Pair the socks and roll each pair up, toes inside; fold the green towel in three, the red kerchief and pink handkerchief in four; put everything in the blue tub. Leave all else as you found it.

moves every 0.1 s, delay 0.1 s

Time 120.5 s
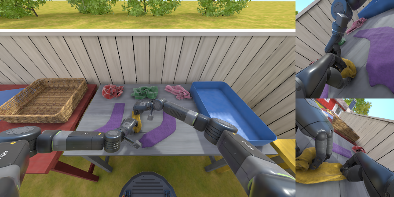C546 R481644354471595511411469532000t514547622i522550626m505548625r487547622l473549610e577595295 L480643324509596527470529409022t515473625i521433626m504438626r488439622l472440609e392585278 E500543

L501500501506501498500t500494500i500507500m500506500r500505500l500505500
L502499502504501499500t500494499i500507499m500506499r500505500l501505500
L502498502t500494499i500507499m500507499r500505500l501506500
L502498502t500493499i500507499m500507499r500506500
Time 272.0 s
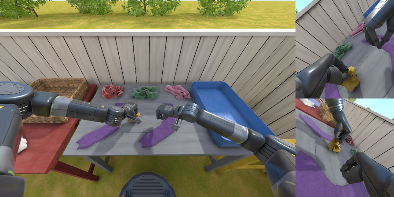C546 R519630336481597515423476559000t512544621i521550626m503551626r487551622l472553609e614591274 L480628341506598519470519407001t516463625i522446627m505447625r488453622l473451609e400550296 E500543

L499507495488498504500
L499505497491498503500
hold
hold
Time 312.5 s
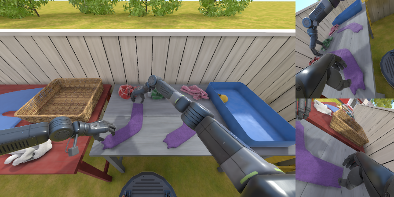C546 R482631373491600501402491520042t515519624i521575625m504575626r488576622l472578609e551581305 L446631305506600503417507445040t515481625i521425626m504426625r488425621l472423609e367553247 E500543

R498516498500498498500e490494501 L499516499
R500517499500498498500e489495499 L499518498500500501500
R500517499e487497498 L501517498500500501500
R500513499e489498499 L501514499
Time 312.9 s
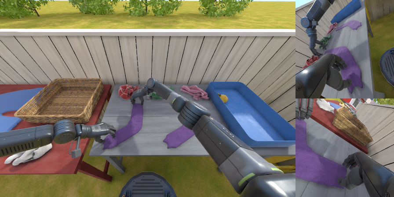C546 R481638372494600501402494517042t515519624i521575625m504575626r488576622l472578609e548579305 L445638305505600503417506445040t515481625i521425626m504426625r488425621l472423609e368554250 E500543

R501510499e492499498 L501510499
R501504499 L501505499
hold
hold
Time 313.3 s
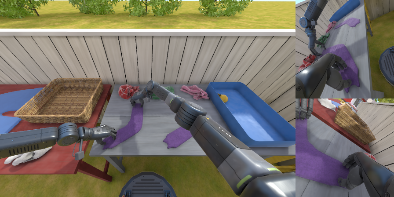C546 R481643372495600501402495517042t515519624i521575625m504575626r488576622l472578609e544579305 L445643305505600503416505445040t515481625i521425626m504426625r488425621l472423609e369555252 E500543

hold
R501500499 L501499499
R501501499 L501500499
R501501499 L501501499
R501501499 L501501499
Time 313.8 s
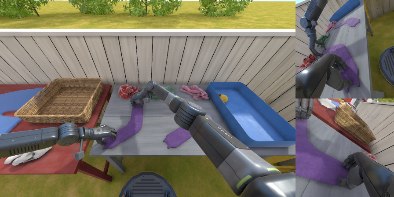C546 R481643372495600501402495517042t515519624i521575625m504575626r488576622l472578609e544579305 L445643305505600503416505445040t515481625i521425626m504426625r488425621l472423609e369556252 E500543

R501501498 L501501499
R500501498 L501501499
R501501499
Lt501500500
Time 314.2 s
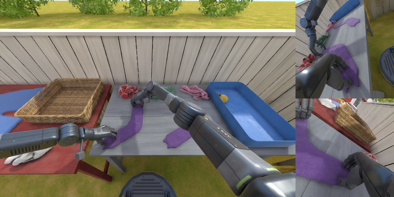C546 R481644372495600501402495517042t515518624i521575625m504575626r488576622l472578609e543579305 L445644305505600503416505445040t514481625i521425626m504426625r488425621l472423609e369556253 E500543

L501500500
hold
hold
Rt500504500i500496500m500494499r500494500l500496500 Lt500494500i500506500m500505500r500505500l500505500
R501501499 L502500500
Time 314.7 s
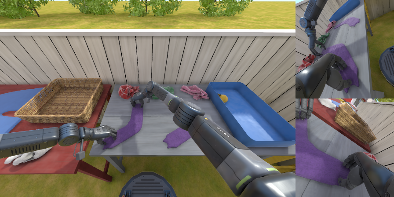C546 R481644372495600501402495517042t515519624i521575625m504575626r488576622l472578609e542579305 L445644305504600503416505445040t515481625i521425626m504426625r488425621l472423609e369556253 E500543

Ri500496500r500494500l500496500 L503500500i500507500m500505500l500505500
Rt500504500i500496500m500496500r500494500l500496500 L504501501t500495500i500507500m500505500r500504500l500505500
Ri500496500m500496500r500494500l500496500 L504500501t500495500i500507500m500505500r500504500l500505500
R500502499t500504500i500496500r500494500l500495500 L504500501t501495500i500507500m500505500r500504500l500505500
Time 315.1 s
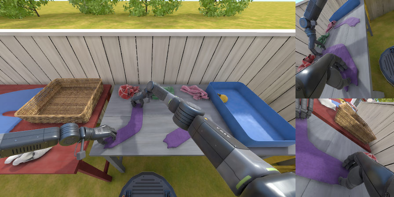C546 R481644372495600501402495517033t515521624i521570625m504569625r488568622l472573609e542579305 L446644305504600503416505445028t514476625i521433626m504432625r488430621l472429609e369556254 E500543

Rt500504500i500496500m500496500r500494500l500495500 L504501501t501494500i500507500m500505500r500504500l500505500
Rt500504500i500496500m500496500r500494500l500495500 L504501501t500495500i500507500m500505500r500504500l500505500
R501501499t500505500i500496500m500496500r500494500l500494500 L504500501t500495500i500507500m500505500r500504500l500505500
Rt500505500i500495500m500496500r500494500l500494500 L504501501t500494500i500508500m500505500r500504500l500505500
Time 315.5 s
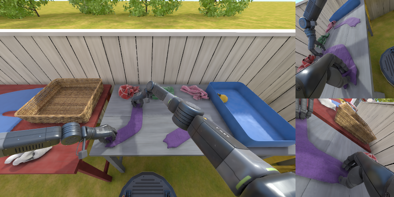C546 R481644373495600501402495517026t515524624i521565625m504564625r488561622l472567609e541579305 L447644306504600503416505445015t515470625i521442626m504438626r488435621l472436609e370557255 E500543

Rt500505500i500495500m500496500r500494500l500494500 L504501501t500494500i500508499m500505500r500504500l500505500
Rt500505500i500495500m500496500r500494499l500494500 L503500501t501494500i500508498m500505500r500504500l501506500
R502502499t500505500i500495500m500496500r500494499l500494500 L503500501t501493499m500505499r500504500l501506500
Rt500505500i500495500m500496500r500494500l501494500 L504501501t501493500m500505500r500504500l500506500
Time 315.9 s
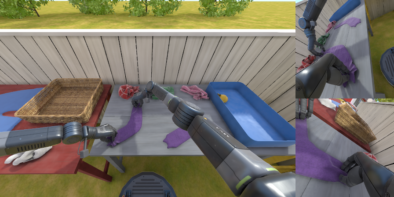C546 R481644372495600501402495517016t515529624i521560625m504559625r488553622l472560610e541579305 L448644307504600503417505445003t514465625i521450626m504444626r488440621l472442609e370557256 E500543

Rt500505500i500495500m500496500l501494500 L504501501t501492499m500505500r500504500l500505500
Rt500506500i500494500m500496500l500494500 Lt501497499m500505500r500504500l500505500
Rt500506500i500494500m500496500l500495500 L501501500t501495499i500501500m500501500r500505500
Rt500506500i500494499m500495500 L501500500t502482494i499508497m500503498r500508500
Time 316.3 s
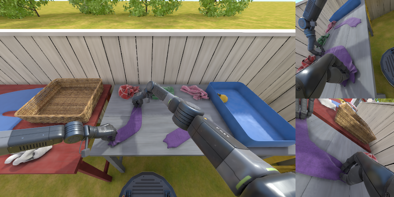C546 R481644373495600501402495517005t515534625i521554626m504554625r488548622l472552610e541579305 L449644308504600503416505445000t514462626i521450625m504450626r488445621l472449609e370557257 E500543

Rt500506500i500494498m500495500 Lt504469487i498515494m501506496
Rt500502499m500495500 Lt506461480i497520490m501509494
R501502499t501510497i499494498m500498499 Lt506465481m501510494
Rt502524491i498488495m501495497
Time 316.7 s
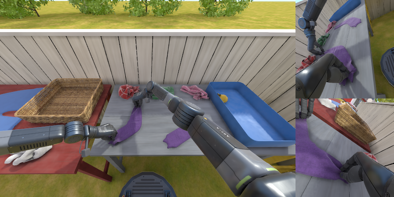C546 R481644373495600501402495517000t515536626i522551626m504550626r488547622l472549610e542579305 L449644308504600503416505445000t512454623i521452625m505450625r488453622l472451609e371557258 E500543

Rt504536484i497481492m501492495 Lt507471484
Rt505538481i498479490m501491495
hold
R502497498t505537481i497479490 L501495499
